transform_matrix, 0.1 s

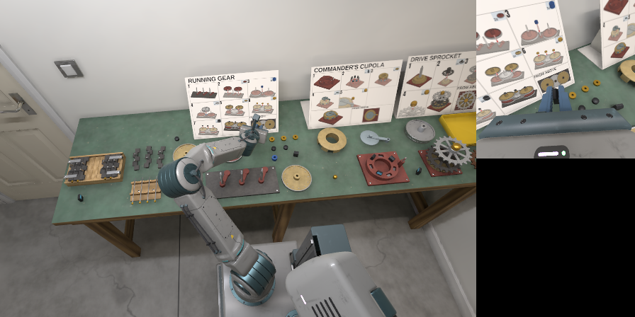R -33 -604 146, -33 -77 -54, -92 39 1, 11. Base. Camera 97 170 1127, -2 -53 -84, -100 8 -3
matrix: -0.207 -0.919 -0.334 -0.033 -0.500 0.393 -0.771 -0.604 0.841 0.007 -0.542 0.146; gripper: 0.011
base: 0.000 0.000 0.000

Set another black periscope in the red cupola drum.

matrix: -0.275 -0.856 -0.438 -0.088 -0.467 0.518 -0.717 -0.591 0.841 0.007 -0.542 0.146; gripper: 0.000
